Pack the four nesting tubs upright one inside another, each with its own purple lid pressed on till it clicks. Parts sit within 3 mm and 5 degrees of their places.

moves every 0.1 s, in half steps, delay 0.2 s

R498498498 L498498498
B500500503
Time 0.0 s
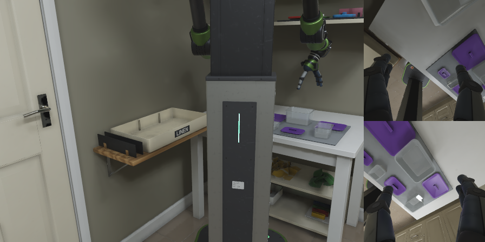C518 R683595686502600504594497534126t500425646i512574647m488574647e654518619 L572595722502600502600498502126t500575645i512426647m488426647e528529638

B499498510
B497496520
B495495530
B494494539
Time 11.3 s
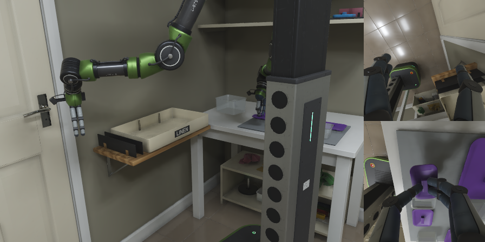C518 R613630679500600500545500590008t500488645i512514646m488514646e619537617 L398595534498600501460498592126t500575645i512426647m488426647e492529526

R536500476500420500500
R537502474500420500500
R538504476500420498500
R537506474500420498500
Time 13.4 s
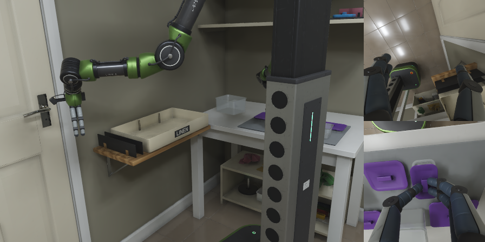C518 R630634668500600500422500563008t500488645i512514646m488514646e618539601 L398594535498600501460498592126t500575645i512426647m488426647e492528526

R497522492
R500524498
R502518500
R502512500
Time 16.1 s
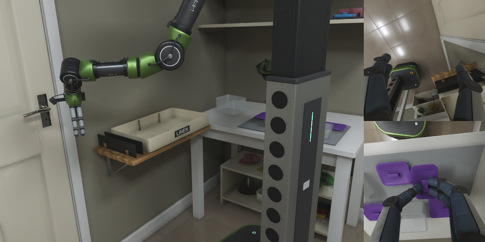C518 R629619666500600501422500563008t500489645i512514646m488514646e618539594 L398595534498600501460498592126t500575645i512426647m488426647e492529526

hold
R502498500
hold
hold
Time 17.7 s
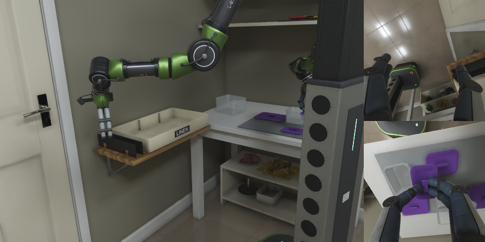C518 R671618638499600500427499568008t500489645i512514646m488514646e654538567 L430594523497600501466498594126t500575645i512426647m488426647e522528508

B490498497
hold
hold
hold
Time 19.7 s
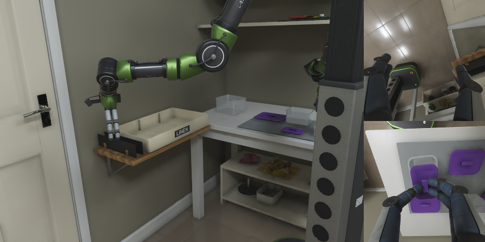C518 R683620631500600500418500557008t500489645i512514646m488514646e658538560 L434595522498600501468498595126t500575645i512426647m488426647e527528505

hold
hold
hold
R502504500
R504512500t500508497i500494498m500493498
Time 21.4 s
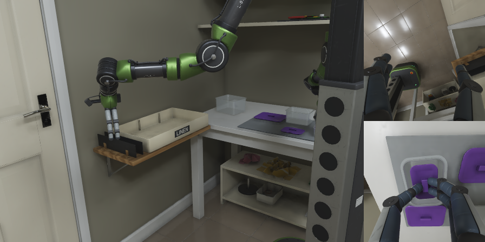C518 R684636631499600500418500557009t500488645i512515646m488515647e659539566 L434594522498600501468498595126t500575645i512426647m488426647e527528505

hold
R502500500
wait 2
R502504500
R502506502502502500500
R502510502
R502510500
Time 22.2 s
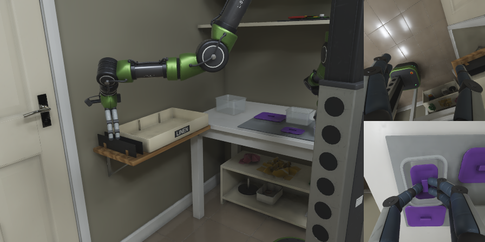C518 R684636631500600500418500557009t500488645i512515646m488515647e659539566 L434594522498600501468498595126t500575645i512426647m488426647e527528505

R502508498
hold
hold
hold
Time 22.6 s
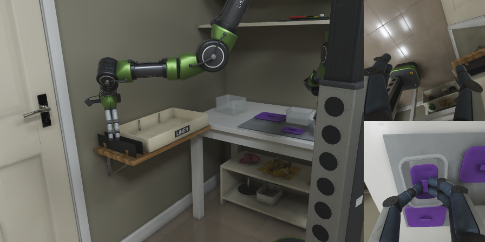C518 R684637631500600501418499557009t500488645i512515646m488514647e659539567 L434595522498600501468498595126t500575645i512426647m488426647e527528505

R502504498t500502499i500498499m500498499
R502502498t500500501i500500501m500499500
Rt500498500i500502500m500502500
R502500498t500497500i500503500m500503500
R502498498t500496500i500505500m500504500
R502496498t500496500i500505500m500505500
Rt500496500i500503500m500503500
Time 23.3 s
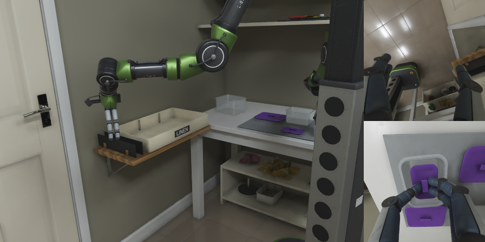C518 R684637631500600501418499557014t500486645i512517646m488517647e659539567 L434594522498600501468498595126t500575645i512426647m488426647e527529505

Rt500496500i500500499m500501500
Ri500499500
hold
Rt500499500
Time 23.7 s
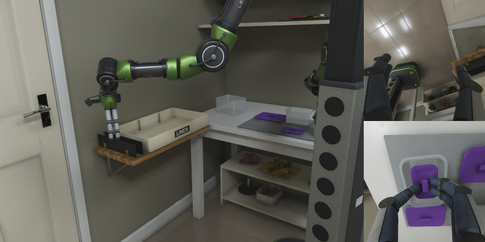C518 R684637631500600501418499557022t500481645i512519646m488520647e659539566 L434594522498600501468498595126t500575645i512426647m488426647e527529505

hold
R502498500
R502494500
R502484500
R502470500
R498460500504496498500
R492456503510490495500
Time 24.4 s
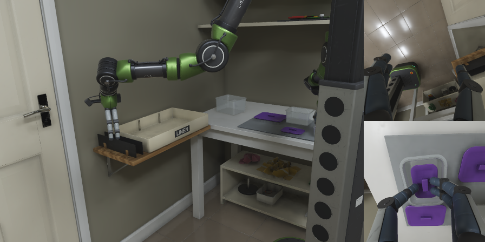C518 R684635631500600501418499557022t500480645i512519646m488520647e659539565 L434594522498600501468498595126t500575645i512426647m488426647e527528505

R483462506519476492500
R471474513533462486500
R460488516540448482500
R450496520544436477500
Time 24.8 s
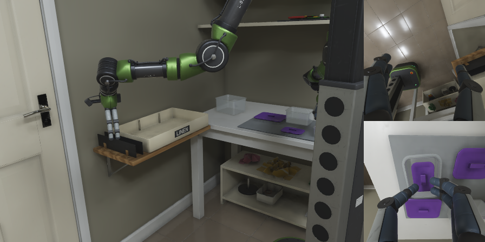C518 R682628632503600507414499551022t500480645i512519646m488520647e658538556 L434594522498600501468498595126t500575645i512426647m488426647e527529505

R444502524538430478500
R443506526528428481500
R443510530516428482500
R443514532506428483500
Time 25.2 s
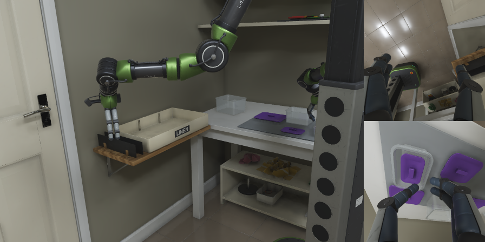C518 R674627636508595531402503517022t500480645i512519646m488520647e663535546 L434595521498600501468498595126t500575645i512426647m488426647e527528505

R445518532498428484500
R445520532490428485500
R445522532480428486500
R445522534466428486500
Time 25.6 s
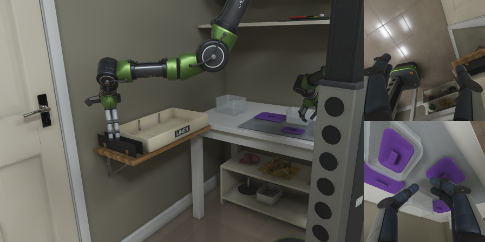C518 R664630642503593536404512477022t500480645i512519646m488520647e666536547 L434594522498600501468498595126t500575645i512426647m488426647e527528505

R447522534459430488500
R453522531453436491500
R465522526459448492500
R476518519469464495500
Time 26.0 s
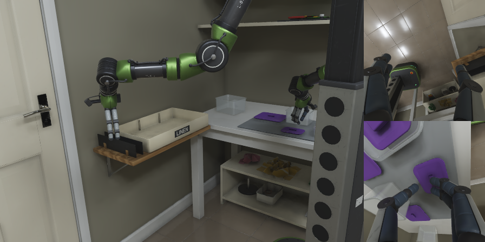C518 R655634647499598519422511438022t500480645i512519646m488520647e664538556 L434595522498600501468498595126t500575645i512426647m488426647e527528505

R487516509480478498500
R494512505
R500510500
hold
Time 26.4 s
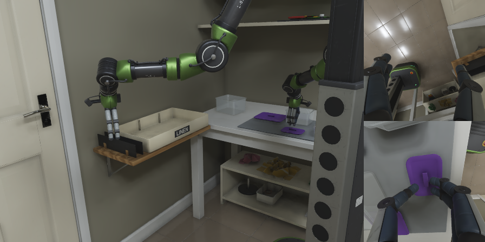C518 R650637649500600500437500422022t500480645i512519646m488520647e661539564 L434595522498600501468498595126t500575645i512426647m488426647e527529505

hold
hold
R502502498
R502504498
R502512498
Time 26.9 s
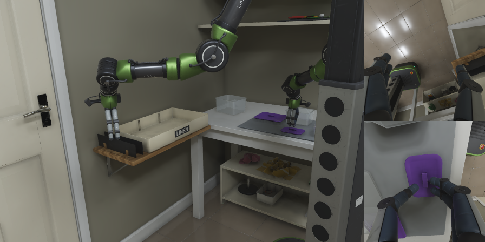C518 R650638650500600500437500422022t500480645i512519646m488520647e661539565 L434595522498600501468498595126t500575645i512426647m488426647e527529505

R502520498
R502530498
R502534498
R502528500
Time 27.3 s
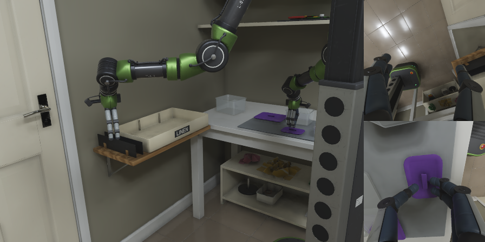C518 R650640649500600500437500422022t500480645i512519646m488520647e661539566 L434594522498600501468498595126t500575645i512426647m488426647e527529505

R502520500
hold
hold
hold
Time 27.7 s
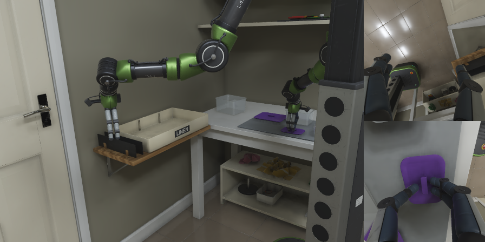C518 R650645649500600500437500422022t500480645i512519646m488520646e660539568 L434594522498600501468498595126t500575645i512426647m488426647e527528505

hold
Rt500503500i500497500m500496500
Rt500504500i500496500
Rm500495500
Rt500504500i500496500m500495500
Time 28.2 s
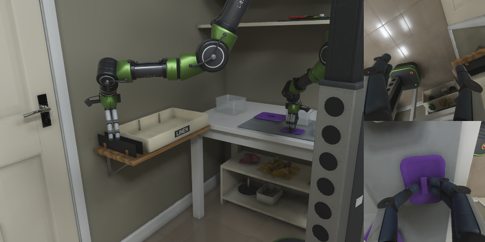C518 R650645649500600500437500422020t500481645i512518646m488518647e660539568 L434595522498600501468498595126t500575645i512426647m488426647e527528505

Rt500504500i500496500m500495500
Rt500504500i500496500m500495500
Rt500504500i500496500m500495500
Rt500505500i500501500m500495500
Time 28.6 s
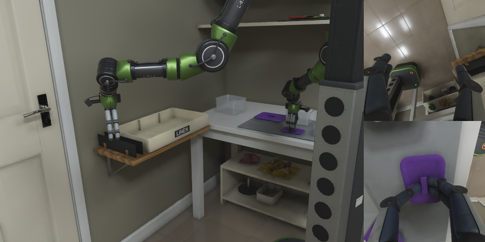C518 R650644649500600500437500422012t500485645i512514647m488515647e660539568 L434595522498600501468498595126t500575645i512426647m488426647e527528505

Rt500499500m500498500
Rt500504498i500496498m500496498
Rt500508496i500492497m500493497
Rt500512495i500490497m500491496
R504502498
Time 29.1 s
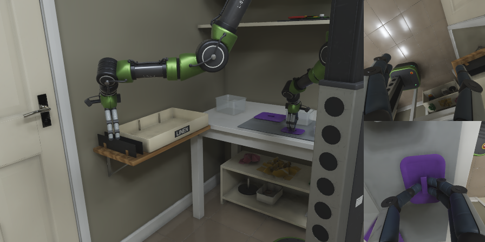C518 R650645649500600500437500422009t500486645i512513646m488513646e660539568 L434595522498600501468498595126t500575645i512426647m488426647e527529505

R504496498
R504484498
R506456497500502500500t500510496
R508430497500508500500
R517410492500518500500
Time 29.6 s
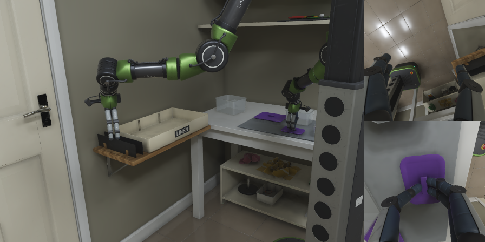C518 R650642649500600500437500422008t500487644i512512646m488512646e660539566 L434594522498600501468498595126t500575645i512426647m488426647e527529505

R527404487500532500500
R542420481500548500500
R552444476500562500500
R559470473500572500500
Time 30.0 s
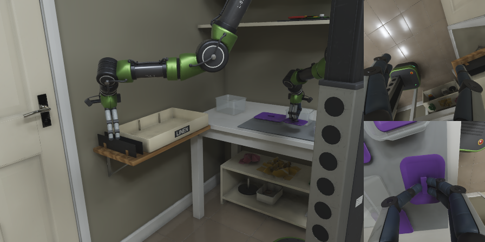C518 R654628647500600500426500433008t500487644i512512646m488512646e662538559 L434594522498600501468498595126t500575645i512426647m488426647e527529505

R563488473500576500500
R565496473498578500500
R565500473498578500500
R565500473498578498500
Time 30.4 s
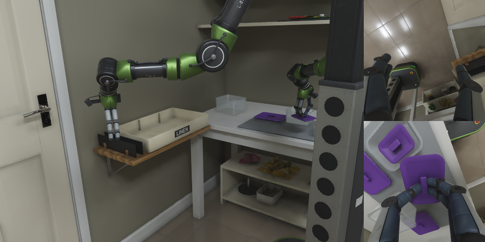C518 R664624643499600501405500469008t500487644i512512646m488512646e662538558 L434594522498600501468498595126t500575645i512426647m488426647e527528505

R565500471500578498500
R565504471500576498500
R563506471500576500500
R559510473498572500500
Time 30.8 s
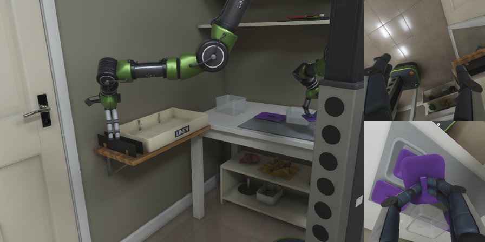C518 R674624638500600501401500514008t500487644i512512646m488512646e660538560 L434594522498600501468498595126t500575645i512426647m488426647e527528505

R554512476498564500500
R540514482498548500500
R529516487498532498500
R517514494500518498500
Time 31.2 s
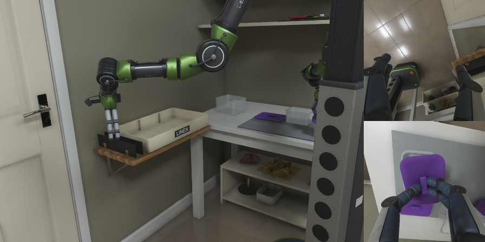C518 R683626634499600500413499549008t500487644i512512646m488512646e659539563 L434594522498600501468498595126t500575645i512426647m488426647e527528505

R508512497
R504508498
hold
hold
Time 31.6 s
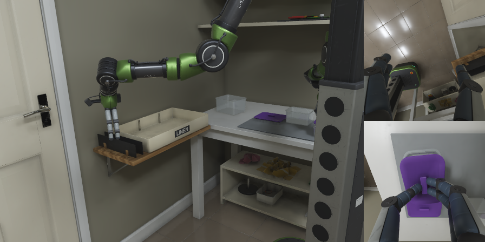C518 R685628634500600500417500556008t500487644i512512646m488512646e659539565 L434594522498600501468498595126t500575645i512426647m488426647e527528505

hold
R500502496
R497504492
R495510489500500502500i500491496
R495514487
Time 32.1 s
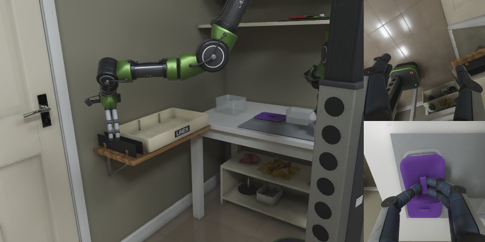C518 R685629633500600500417500556008t500487644i512512646m488512646e659539565 L434594522498600501468498595126t500575645i512426647m488426647e527528505

R497520488
R499522492
R500518498
R500512500
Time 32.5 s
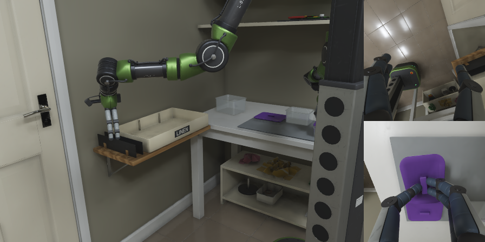C518 R684631631500600500417500556008t500487644i512512646m488512646e659539564 L434594522498600501468498595126t500575645i512426647m488426647e527528505

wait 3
R502510500
R502514500
R502518500
R502522500
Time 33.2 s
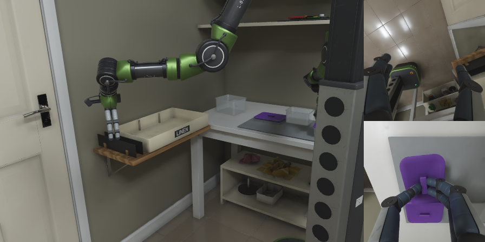C518 R683632631500600500417500556008t500487644i512512646m488512646e659539565 L434595522498600501468498595126t500575645i512426647m488426647e527528505

R502524500
hold
R502524500
hold
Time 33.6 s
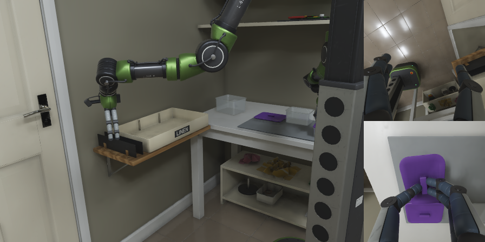C518 R683633631500600500417500556008t500487644i512512645m488512645e659539566 L434595521498600501468498595126t500575645i512426647m488426647e527528505

hold
R502516498
R502504498
R502474500
R502440502500498502500
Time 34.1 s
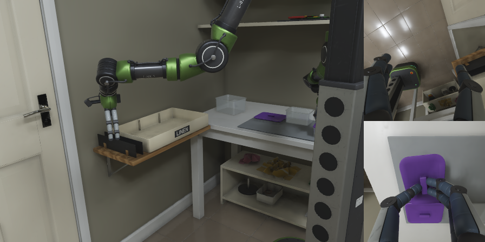C518 R683633631500600500417500556008t500487644i512512645m488512645e659539565 L434595521498600501468498595126t500575645i512426647m488426647e527529505

R500406514500490500500
R497390526500478500500
R492388553500460500500
R488398576500444500500
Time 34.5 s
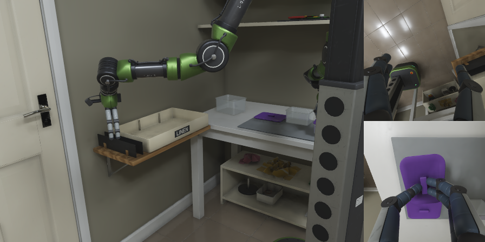C518 R683623633500600500415500553008t500487644i512512646m488512646e658538561 L434594522498600501468498595126t500575645i512426647m488426647e527529505

R486422598500432500500
R486450608500426500500
R486474612500422500500
R486490610500420500500
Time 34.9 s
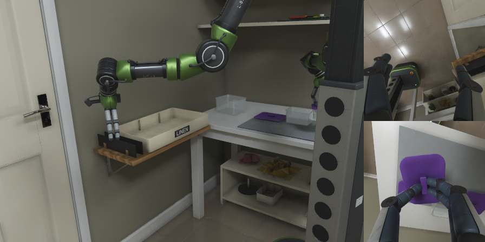C518 R681607645500600500403500524008t500487644i512512646m488512646e659539566 L434594521498600501468498595126t500575645i512426647m488426647e527528505

R484496610502420500500
R484500610502420500500
R484502612502420500500
R484504610502420500500
